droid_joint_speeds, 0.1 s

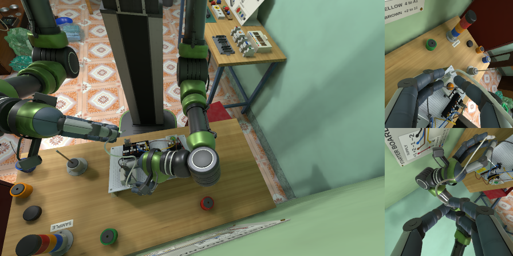R joints -1 15 110 86 -74 148, 542 10 449, -4 86 -51, -44 -48 -76, 0, tips 0 -7 145, 12 8 146, -12 0 144. L joints -1 23 79 73 -108 68, 598 32 254, 14 -59 -79, -58 -70 42, 16, tips 0 17 146, 12 -16 146, -12 -16 146. Torso joints 738. Base. Camera 733 119 801, -49 16 -86, 9 99 13

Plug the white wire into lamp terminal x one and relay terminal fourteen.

[0.00, 0.00, 0.00, 0.00, 0.00, 0.00, 1.00, 0.000, 0.000, 0.000, 0.000, 0.000, 0.000, 0.000, 0.000, 0.000, -0.01, 0.01, -0.02, 0.00, 0.01, -0.01, 0.88, 0.000, 0.000, 0.000, 0.000, 0.000, 0.000, 0.000, 0.000, 0.000, 0.000, 0.000, 0.000, 0.00]
